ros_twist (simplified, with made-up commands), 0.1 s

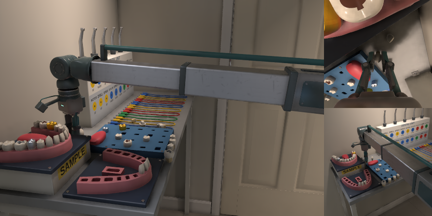R 991 -73 893, 0 0 -100, 87 -50 0, 16. Base. Camera 538 674 1241, 19 -94 -30, -98 -20 -1

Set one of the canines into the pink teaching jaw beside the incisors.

twist: {linear: {x: -0.058, y: 0.040, z: 0.192}, angular: {x: 0.00, y: 0.00, z: -0.09}}
gripper: {position: 0.015}
cmd_vel: {linear: {x: 0.000, y: 0.000}, angular: {z: 0.00}}
